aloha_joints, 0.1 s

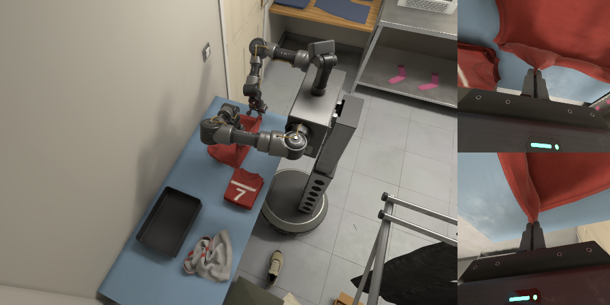R joints 90 11 -127 113 -66 -5 -74, 376 -185 79, -13 -22 -97, 99 -12 -10, 2. L joints 92 14 -115 110 -65 5 4, 395 111 133, -21 0 -98, 0 -100 0, 3. Torso joints 846. Base. Camera -3 959 1573, 26 -45 -85, -91 -41 -6
[1.603, 0.248, -2.008, 1.928, -1.137, 0.094, 0.076, 0.03, 1.569, 0.196, -2.225, 1.977, -1.159, -0.086, -1.291, 0.02, 0.846, 0.000, 0.000, 0.000]

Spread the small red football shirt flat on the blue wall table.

[1.586, 0.237, -2.024, 1.783, -1.136, 0.214, -0.047, 0.04, 1.573, 0.150, -2.251, 1.877, -1.157, 0.017, -1.495, 0.00, 0.846, 0.000, 0.000, 0.000]
